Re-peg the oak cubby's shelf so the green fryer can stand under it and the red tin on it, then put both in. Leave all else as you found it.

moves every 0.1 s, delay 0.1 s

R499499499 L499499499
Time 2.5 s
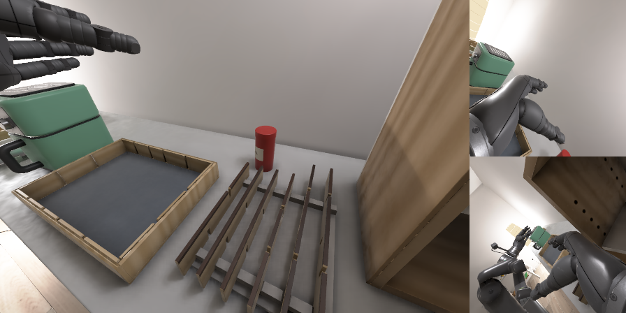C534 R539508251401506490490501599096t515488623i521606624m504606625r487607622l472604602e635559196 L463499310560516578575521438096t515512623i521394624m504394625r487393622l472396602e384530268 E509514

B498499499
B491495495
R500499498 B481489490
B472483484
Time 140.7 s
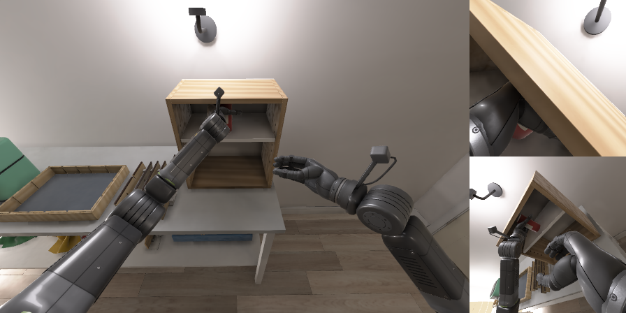C538 R530578335403507524525525594044t515517624i520576625m504576625r487577622l473579610e612616252 L495574420559523577579501439087t515506625i521404625m504405625r487404622l473403606e444592308 E500538

Lt500497500
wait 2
L497500497
L492501491
L486501484
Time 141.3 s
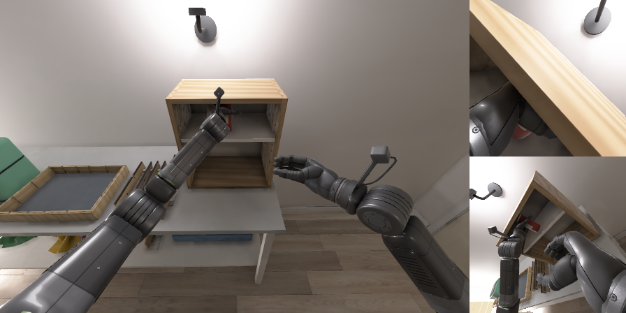C538 R530578335403507524525525594044t515517624i520576625m504576625r487577622l473579610e612616252 L495574420559523577579501439083t515503625i521404625m504405625r487404622l473403606e443593308 E500538

L481499477
L478498473
L478497471
L478496469500501499500e471513487
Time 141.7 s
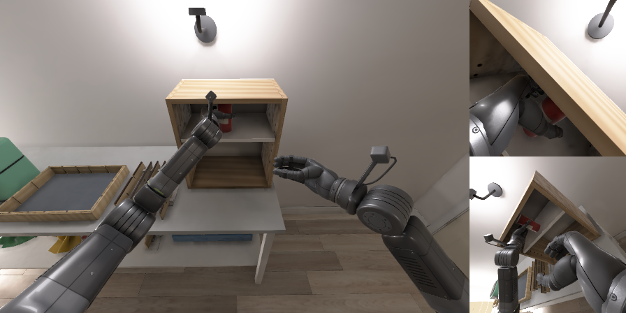C538 R530578335403507524525525594044t515517624i520576625m504576625r487577622l473579610e612616252 L489575412559523577579501439083t515503625i521404625m504405625r487404622l473403606e436599305 E500538

L481498464499503498500e468513484
L483500459499506497500e465514481
L488501455498510496500e465514477
L490502451498513495500e462513474
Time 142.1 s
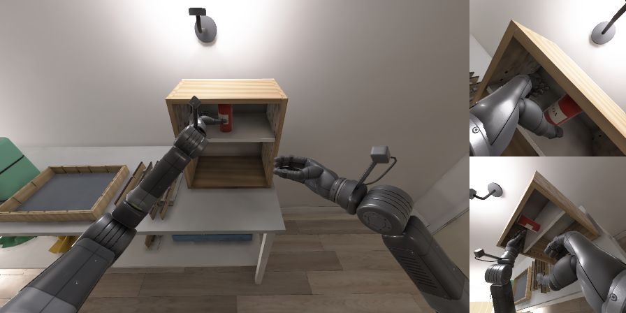C538 R530578335403507524524525594044t515517624i520576625m504576625r487577622l473579610e612616252 L481574399563522575577498436083t515503625i521404625m504404625r487404622l473403606e424604298 E500538

L492502449497514494500e462510472
L493503449497515493500e462508471
L494502450497515493500e462505470
L494503450497515494500e462502468
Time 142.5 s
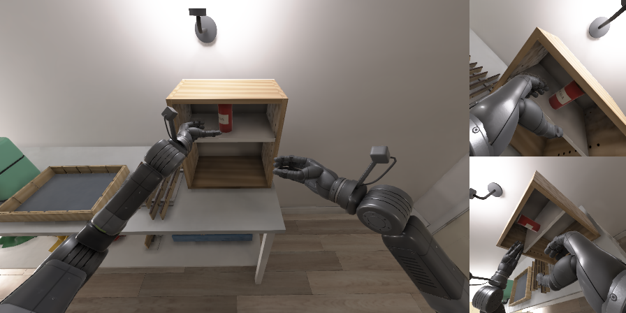C538 R530578335403507524525525594044t515517624i520576625m504576625r487577622l473579610e613616252 L479575379576519562564490424083t515503625i521404625m504404625r487404622l473403606e409609288 E500538

L494503450498515494500e462499466
L494502450498514494500e463495464
L494503450497514494500
L494502451497514494500
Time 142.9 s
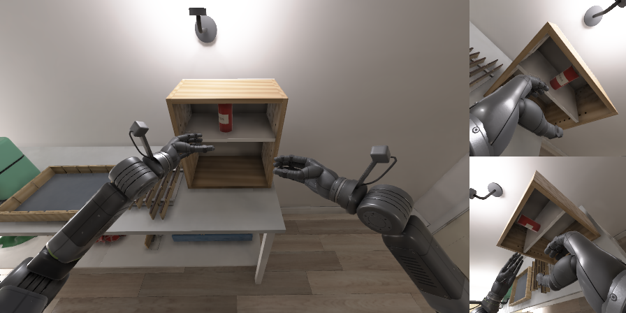C538 R530578335403507524524525594044t515517624i520576625m504576625r487577622l473579610e613616253 L477577359588514545547483414083t515503625i521404625m504404625r487404622l473403606e395609275 E500538

L495503455498514494500
L496502460498512495500
L497502469498509496500
L498501478499507497500
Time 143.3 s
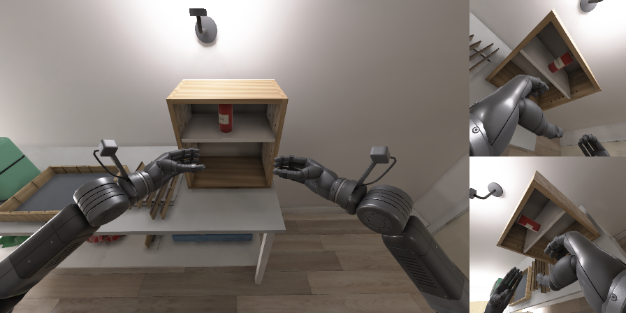C538 R530578335403507524525525594044t515517624i520576625m504576625r487577622l473579610e613616253 L475578341595509529530477407083t515503625i521404625m504404625r487404622l473403606e382604261 E500538

L499501489
hold
hold
hold
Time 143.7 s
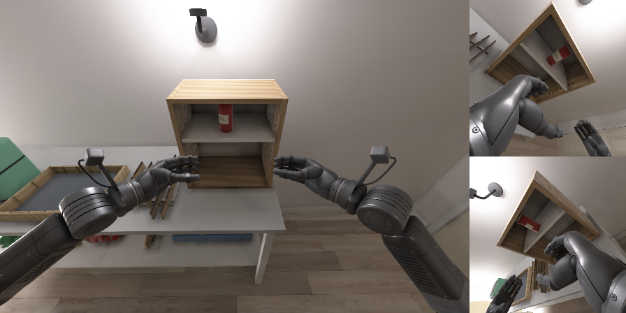C538 R530578335403507524525525594044t515517624i520576625m504576625r487577622l473579610e613616253 L475578334597506523524476406083t515503625i521404625m504404625r487404622l473403606e378601255 E500538

hold
hold
L500499501
hold
L500500501
